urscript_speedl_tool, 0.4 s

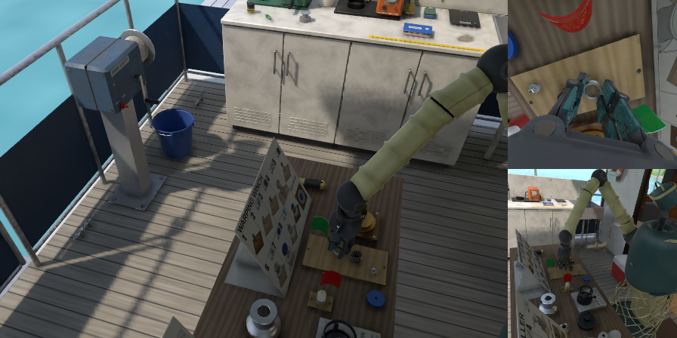R 270 1079 808, -1 100 0, -63 0 78, 28. Camera 1960, 0 68 74, 100 0 0

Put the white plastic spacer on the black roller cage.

speedl(in_tool([-0.179, 0.053, -0.151, 0.00, 0.00, 0.00]), a=5)
rq_move(255)
